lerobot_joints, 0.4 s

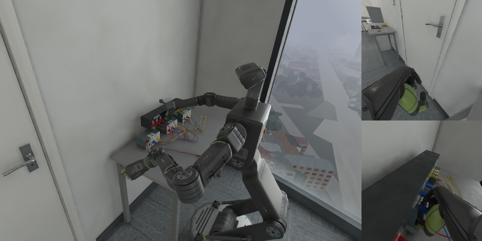R joints 83 17 -99 54 -132 84 -41, 686 -230 885, 40 3 -91, 8 -100 0, 5, tips 19 32 106, 18 60 108, 7 45 63, -10 43 56, -22 42 51. L joints 45 85 -66 122 20 -63 144, 477 428 911, 60 -22 -77, -34 -94 0, 12, tips 17 -28 106, 18 -66 108, 7 -44 74, -10 -41 66, -21 -39 60. Torso joints 407. Base. Camera -107 946 1609, 44 -77 -46, -86 -51 5
{"right_j1.pos": 82.8, "right_j2.pos": 17.2, "right_j3.pos": -98.9, "right_j4.pos": 54.5, "right_j5.pos": -132.3, "right_j6.pos": 83.7, "right_j7.pos": -41.2, "right_grip.pos": 5, "right_thumb_x.pos": 18.5, "right_thumb_y.pos": 32.2, "right_thumb_z.pos": 106.3, "right_index_x.pos": 18.1, "right_index_y.pos": 60.0, "right_index_z.pos": 107.8, "right_middle_x.pos": 6.6, "right_middle_y.pos": 44.6, "right_middle_z.pos": 63.1, "right_ring_x.pos": -10.5, "right_ring_y.pos": 43.1, "right_ring_z.pos": 56.4, "right_little_x.pos": -21.8, "right_little_y.pos": 41.9, "right_little_z.pos": 51.1, "left_j1.pos": 44.9, "left_j2.pos": 84.6, "left_j3.pos": -66.3, "left_j4.pos": 121.7, "left_j5.pos": 19.8, "left_j6.pos": -63.2, "left_j7.pos": 144.1, "left_grip.pos": 12, "left_thumb_x.pos": 17.3, "left_thumb_y.pos": -28.1, "left_thumb_z.pos": 106.5, "left_index_x.pos": 17.5, "left_index_y.pos": -65.9, "left_index_z.pos": 107.6, "left_middle_x.pos": 6.6, "left_middle_y.pos": -43.8, "left_middle_z.pos": 73.7, "left_ring_x.pos": -9.6, "left_ring_y.pos": -40.5, "left_ring_z.pos": 65.8, "left_little_x.pos": -21.5, "left_little_y.pos": -38.6, "left_little_z.pos": 59.6, "t1.pos": 407.4, "forward.pos": 0.0, "left.pos": 0.0, "turn_left.pos": 0.0}

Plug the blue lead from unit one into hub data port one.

{"right_j1.pos": 83.0, "right_j2.pos": 17.5, "right_j3.pos": -98.9, "right_j4.pos": 54.7, "right_j5.pos": -132.3, "right_j6.pos": 83.7, "right_j7.pos": -41.4, "right_grip.pos": 0, "right_thumb_x.pos": 19.5, "right_thumb_y.pos": 39.2, "right_thumb_z.pos": 103.3, "right_index_x.pos": 20.1, "right_index_y.pos": 51.0, "right_index_z.pos": 103.8, "right_middle_x.pos": 6.6, "right_middle_y.pos": 44.6, "right_middle_z.pos": 63.2, "right_ring_x.pos": -10.7, "right_ring_y.pos": 43.2, "right_ring_z.pos": 56.1, "right_little_x.pos": -21.4, "right_little_y.pos": 42.1, "right_little_z.pos": 50.8, "left_j1.pos": 44.9, "left_j2.pos": 84.6, "left_j3.pos": -66.3, "left_j4.pos": 121.7, "left_j5.pos": 19.9, "left_j6.pos": -63.1, "left_j7.pos": 144.1, "left_grip.pos": 12, "left_thumb_x.pos": 17.3, "left_thumb_y.pos": -27.9, "left_thumb_z.pos": 106.5, "left_index_x.pos": 17.5, "left_index_y.pos": -66.0, "left_index_z.pos": 107.5, "left_middle_x.pos": 6.6, "left_middle_y.pos": -43.8, "left_middle_z.pos": 73.8, "left_ring_x.pos": -9.7, "left_ring_y.pos": -40.2, "left_ring_z.pos": 65.3, "left_little_x.pos": -21.3, "left_little_y.pos": -38.6, "left_little_z.pos": 59.6, "t1.pos": 407.4, "forward.pos": 0.1, "left.pos": 0.0, "turn_left.pos": 0.0}
